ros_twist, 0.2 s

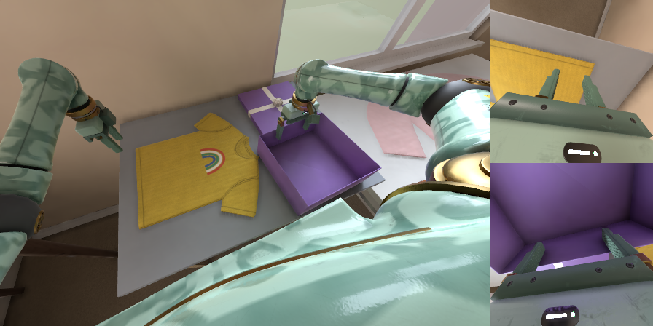R 452 -374 74, -1 0 -100, 2 100 0, 110. L 617 203 120, 0 0 -100, 100 -6 0, 45. Base. Head -25 58. Camera 139 -29 533, 48 -22 -85, -42 -91 0

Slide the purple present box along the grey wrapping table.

right_twist: {linear: {x: 0.032, y: -0.034, z: -0.003}, angular: {x: -0.01, y: -0.03, z: -0.18}}
right_gripper: {position: 0.110}
left_twist: {linear: {x: 0.000, y: 0.000, z: 0.000}, angular: {x: 0.00, y: 0.00, z: 0.00}}
left_gripper: {position: 0.045}
cmd_vel: {linear: {x: 0.000, y: 0.000}, angular: {z: 0.00}}
head: {pan: 0.00, tilt: 0.00}
